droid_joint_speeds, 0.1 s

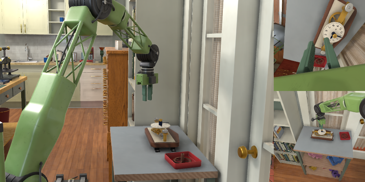R joints -11 26 95 0 59 104, 809 138 217, 1 0 -100, 100 -6 1, 25. Torso joints 535. Base. Camera -353 -889 526, 72 68 -16, 69 -72 1

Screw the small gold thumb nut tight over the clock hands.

[0.00, 0.00, 0.00, 0.00, 0.00, 0.00, 0.76, 0.000, 0.000, 0.000, 0.00]
